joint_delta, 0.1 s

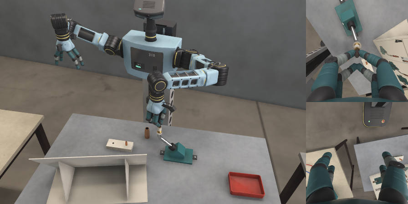R joints 152 70 -116 107 -60 115 129, 363 -333 326, 0 0 -100, 0 100 0, 112, tips 19 -66 131, 19 66 131, -19 66 131, -19 -66 131. L joints 110 44 -96 93 -75 97 38, 492 195 205, 0 0 -100, 98 -20 0, 4, tips 19 10 130, 19 -10 131, -19 -5 130, -19 5 130. Torso joints 670. Base. Camera 1244 455 972, -73 -27 -63, -35 94 1

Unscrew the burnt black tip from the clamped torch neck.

Rt500500500i500500500m500500500r500500500 L514484475467509489850496t500480490i500531480m500526482r500474482 B500500500
